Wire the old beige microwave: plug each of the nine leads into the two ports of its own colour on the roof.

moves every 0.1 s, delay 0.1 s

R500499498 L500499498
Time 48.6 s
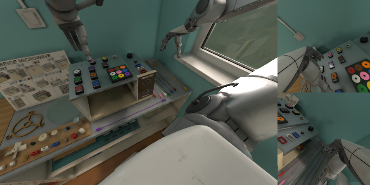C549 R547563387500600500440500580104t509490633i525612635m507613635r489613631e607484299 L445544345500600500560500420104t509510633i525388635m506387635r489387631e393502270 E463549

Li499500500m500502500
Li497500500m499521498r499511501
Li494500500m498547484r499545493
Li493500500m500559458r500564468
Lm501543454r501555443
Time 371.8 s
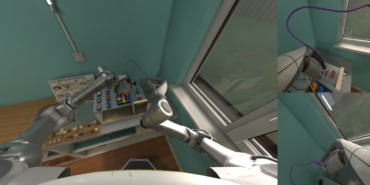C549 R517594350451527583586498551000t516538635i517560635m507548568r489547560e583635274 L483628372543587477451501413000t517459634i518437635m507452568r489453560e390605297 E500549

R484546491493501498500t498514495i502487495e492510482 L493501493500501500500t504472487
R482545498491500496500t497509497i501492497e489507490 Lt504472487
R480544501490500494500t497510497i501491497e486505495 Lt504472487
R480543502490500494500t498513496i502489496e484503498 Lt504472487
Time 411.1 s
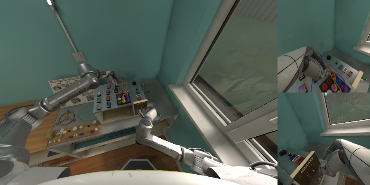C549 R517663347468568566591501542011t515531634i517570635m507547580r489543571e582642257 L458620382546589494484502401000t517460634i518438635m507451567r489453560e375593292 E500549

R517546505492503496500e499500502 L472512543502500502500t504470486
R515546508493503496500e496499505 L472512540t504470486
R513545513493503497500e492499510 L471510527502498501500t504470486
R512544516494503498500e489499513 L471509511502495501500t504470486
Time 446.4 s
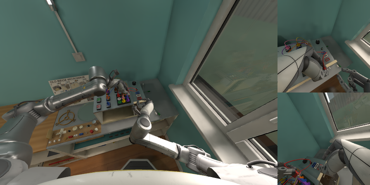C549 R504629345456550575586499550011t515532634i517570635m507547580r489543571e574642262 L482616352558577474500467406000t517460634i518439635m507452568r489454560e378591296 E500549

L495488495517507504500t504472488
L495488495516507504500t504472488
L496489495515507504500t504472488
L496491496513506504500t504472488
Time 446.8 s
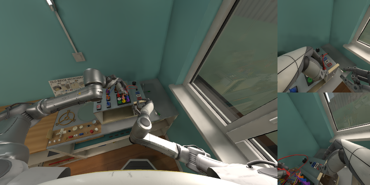C549 R504629345457550575586500550011t515532634i517570635m507547580r489543571e574642262 L479612351551585487492490401000t517460634i518439635m507452568r489454560e374590293 E500549

L498493497510504503500t504472488
L500496498506502501500t504472488
L501498499502501500500t504472488
L501499499t504472488
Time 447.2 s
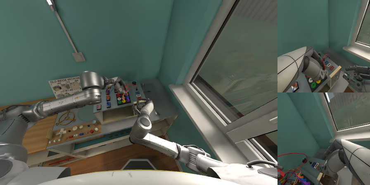C549 R504629345457550575586500550011t515532634i517570635m507547580r489543571e574642262 L478610351548587494488500401000t517460634i518439635m507452568r489454560e373590291 E500549

Lt504472488
Lt504472488
R504503499500501500500t500502500i500498500 L498500502t504472488
R508509500498501499500t500501500i500499500 L494502508t504472488
R514519502496502498500t501507499i501494499m500500499r500500499 L488505518501501500500t504472488
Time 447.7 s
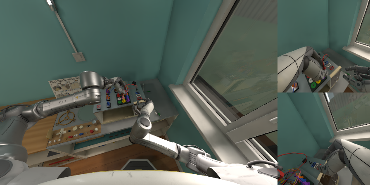C549 R505630345457551575587500550010t516532634i517569635m507547580r489543571e575642261 L477610352548587494488500401000t517460634i518439635m507452568r489454560e372589291 E500549

R522531503493502497500t500501500i500499500m500500501r499500500e515499493 L482509530t504472488
R527541504491503496500t500502500i500498500r499500500e519499492 L476511538501501500500t504472488
R529543505491503496500t500507498i500493498m500500498r500500498e518498492 L474512542501501501500t504472488
R530544505491503496500t500499501i500500501m499500500r501500500e515498492 L472511543502501501500t504472488
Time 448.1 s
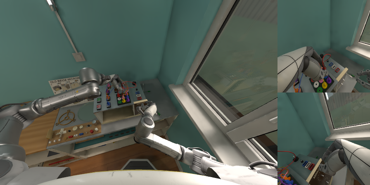C549 R514644347462560571588501547006t516535634i517567635m507547580r489543571e582641257 L469615366548587493486500401000t517460634i518439635m507452568r489454560e370585291 E500549

R530544504490504495500t500503499i500497499m500500499e514498494 L472511543t504472488
R530544504490504495500t499495501i499504501m500500502e511498496 L472512543502500500500t504472488
R530544505490504495500e510498498 L472512543502501501500t504472488
R529545506491503496500m500500501e508498500 L473512543502501501500t504472488
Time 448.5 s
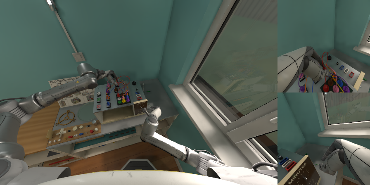C549 R527664349470572563591501542003t516536633i517565635m507547580r490543571e588640255 L456620384548588494484502401000t517460634i518439635m507452568r489454560e371582295 E500549

R528545507491503496500t500499501e506497502 L473511542t503470487i505528486
R526545509492503496500e503497506 L474510533502500500500t503470487
R525544512493503496500e500498510 L475509518502499501500t503470487
R523543513493502497500e497498512 L478506496501498501500t503470487
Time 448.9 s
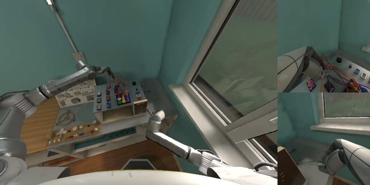C549 R539685352478581555593500538006t516534634i517566635m507547580r490543571e589640256 L444626400548588495483504402000t517460634i517439635m507452568r489454560e373579299 E500549

R522542513493502498500e495498514 L481503475501497501500t503470486
R518536511495502498500e494498514 L482501462501496501500t503470486
R513525507497501498500 L483501458500495500500t503470486
R508513504498501499500 L484501458500496499500t503470486
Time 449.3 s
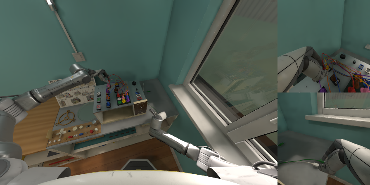C549 R547702358482586548594500535006t516534635i517566635m507547580r490543571e588639260 L436627390546589499488505401000t517460634i517439635m507452568r489454560e364579286 E500549

R504505502 L485502458500496500500t503470487
R502501500 L484502457499496500500t503470487
L484501458499497500500t503470487
L485501458500497499500t503470486
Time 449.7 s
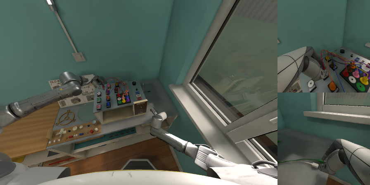C549 R549704359483586547594500534006t516534635i517566635m507547580r490543571e587639261 L428628373547588501495505400000t517460634i517439635m507452568r489454560e355577269 E500549

L486502459500496499500t504470486
L488502466499497500500t504470486
L491501476499498500500t504470486
L496500486t503470486
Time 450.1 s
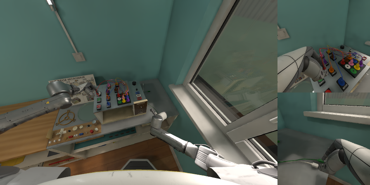C549 R549704359483586547594500534006t516534635i517566635m507547580r490543571e587639262 L422629358547588504499505400000t517460634i517438635m507452568r489454560e350574256 E500549

Lt503470487
L501499498t503470487
Lt503470487
Lt504470486
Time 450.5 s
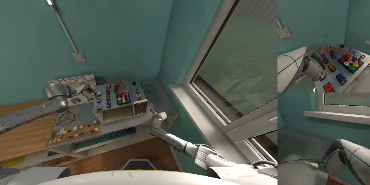C549 R549704359483586547594500534006t516534635i517566635m507547580r490543571e587639262 L421629356547588504500504400000t517460634i517439635m507452568r489454560e350574254 E500549

Lt504470486
Lt504470486
R500502501 L501502496t504470486
R499505504 L501506492t504470486
R497509507 L501513488t504470486
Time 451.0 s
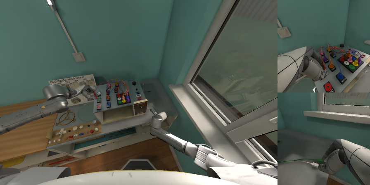C549 R548706360483586547594500534006t516534635i517566635m507547580r490543571e586639262 L421631354547588504500504400000t517460634i517438635m507452568r489454560e350574253 E500549

R496511509 L501519486t504470487
R497512508 L501524488t504470487
R499511506 L501525492t504470486e504516495
R499510504 L501522496t504470486
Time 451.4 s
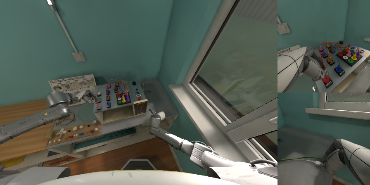C549 R547711364483586547594500534006t516534635i517566635m507547580r490543571e582639266 L421640350547588504500504400000t517460634i517439635m507452568r489454560e351580249 E500549

R500508502 L502517498t504470486
R501505501 L501512498t504470486
R501503500 L501509498t504470486
L501506498t504470486
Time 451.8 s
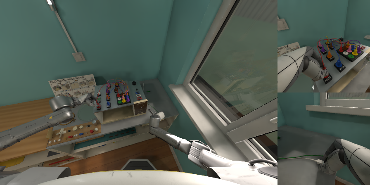C549 R547713365483586547594500534006t516535634i517566635m507547580r490543571e580639267 L421646350547588504500504400000t517460634i517438635m507452568r489454560e352584248 E500549

L501505498t503470487
Lt503470487
Rt500499500 Lt503471487
L500503499t503470487
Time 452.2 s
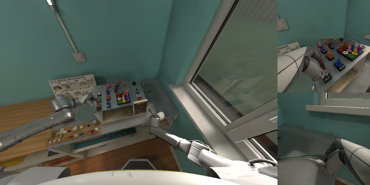C549 R546713365482586547594500534006t516535634i517566635m507547580r490543571e580639267 L421647350547588504500505400000t517460634i517438635m507452568r489454560e352585249 E500549

Lt503470487
Lt503470487
Rt500501500 Lt503470486
Rt501504500i501497500 L501506498t503470486
L501509498t503470486
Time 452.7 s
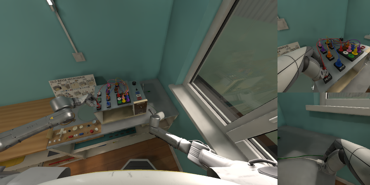C549 R546713365482586547594500534006t516535634i517566635m507547580r490543571e580639268 L421647350547588504500505400000t517460634i517438635m507452568r489454560e352585249 E500549

Rt501505500i500497500 L500511498t503470487
Rt501504500i500497500 L500512497t503471487
R500501500t500501500i499500500 L500512497t503471487
Rt501506498i501495498m500500499 L500508498t503471487
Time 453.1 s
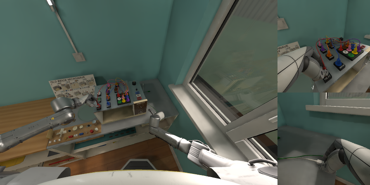C548 R546713365482586547594500535001t516538635i517564635m507547580r490543571e579639268 L421648350547588505500505400000t517459634i517438635m507452568r489454560e353587249 E500549

Rt501512496i502489496m500500496r500500497 L500504499t503471487
Rt502517494i503484494 L500500500t503471487
Rt501516494m500500496r500500497 L500498500t503471487
Rt501516494m500500497r500500497 L500496499t503471487
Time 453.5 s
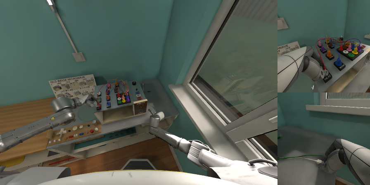C549 R546713365482586547594500535000t517540634i518562635m507547577r490543568e579639268 L421648350547588504500504400000t517460634i517438635m507452568r489454560e353586249 E500549

Rt501515495m500500497r500500497 L501496499t503471487
Rt501515495m500500497r500500497 Lt503471487
Rt501515495m500500497r500500497 Lt504470487i506529486
Rt501515495m500500497r500501497 Lt504470487
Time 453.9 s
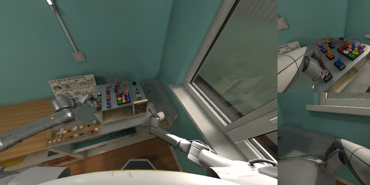C549 R547713365483586547594500534000t517540634i518563635m507548573r490543565e580639267 L421648350547588503500504400000t517460634i517438635m507452568r489454560e353585248 E500549

Rt501515495m500500497 Lt503471487
R502495497t501515495m500500497r499501498 Lt502481492i504519492m500500502r500501503
R502488495t501515495m500500497r499501498 L501498499t499500498i501500498m500500505r500501506
R502476494502499500500t500510497i501490497m500501498e515497495 Lt498514500i499487500m500503509r500500508
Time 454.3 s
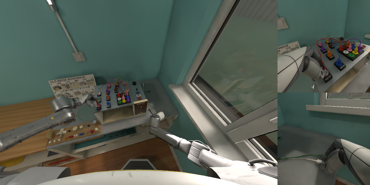C549 R547712364483586547594500534000t517540634i518562635m507548570r489545562e581639266 L422648350547588503500504400000t517460634i519438635m507452569r489454562e353585248 E500549

R502464493504497501500t500506498i500494498r500502499e522496493 L501499499t497516500i497484500m500501510r500501506
R501456494507495502500t500507498e526495489 L501499498t497516501i497485501m500500506r500501505
R501451496510493503500t500509497i501491497e528495488 L501499498t499507500i499494500m500500502r500502504
R500446498512492504500t501511497i502490497e530493489 L501492499t500501500m500500502
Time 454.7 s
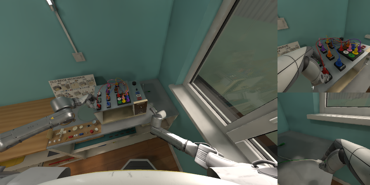C549 R547697362479583552592499539000t517539634i517563635m507549568r489546560e592637261 L421648350547588504500504400023t514477634i516422635m507453579r489456570e353585248 E500549

R499446499513491505500t500513496i502488496e529491490 L501485499i500501500
R499445499513491505500t500514495i502486495e528489492 L501475499
R500445499513491504500t501515494i503484494e527488494 L500468499
R500445499514491504500t501515494e526488495 L498462500
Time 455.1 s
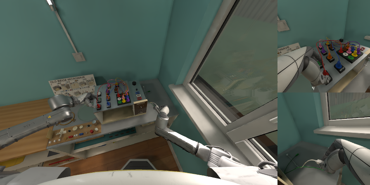C549 R545673362467571562586497550000t517540634i517563635m507549568r489547560e604633258 L421640350547588504500504400022t514476634i516422635m507453580r489457572e350579249 E500549

R500446500513491505500t501515495e524487497 L496460500
R500445501512492505500t500515495e522487500 L493458501
R500445503512492504500t500515495i501485494e520486503 L492457503
R500446504511493503500t501515495e518486506 L497462506500501500500
